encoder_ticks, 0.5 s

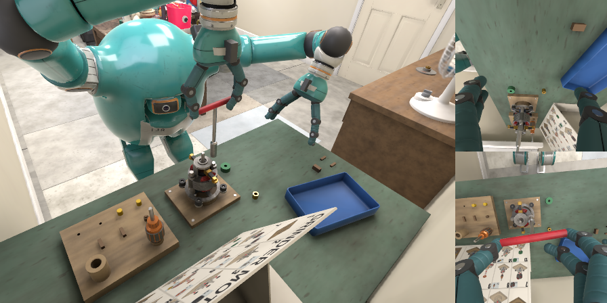R joints 153 48 -79 81 123 -105 -23, 475 -26 268, -1 2 -100, -7 100 2, 74, tips 0 -50 145, 12 56 146, -12 27 145. L joints 92 91 -36 113 -62 85 57, 470 225 131, 5 -42 -91, 99 11 0, 126, tips 0 75 145, 12 -74 147, -12 -74 147. Torso joints 316. Base. Camera 854 -263 526, -62 45 -65, 54 84 7
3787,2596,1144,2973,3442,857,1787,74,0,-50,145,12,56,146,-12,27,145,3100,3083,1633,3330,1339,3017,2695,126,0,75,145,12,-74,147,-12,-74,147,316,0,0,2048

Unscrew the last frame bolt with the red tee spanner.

3864,2606,1031,2982,3508,914,2392,60,0,-27,143,12,23,143,-12,26,145,3100,3083,1633,3330,1339,3017,2695,126,0,75,145,12,-74,147,-12,-74,147,316,0,0,2048
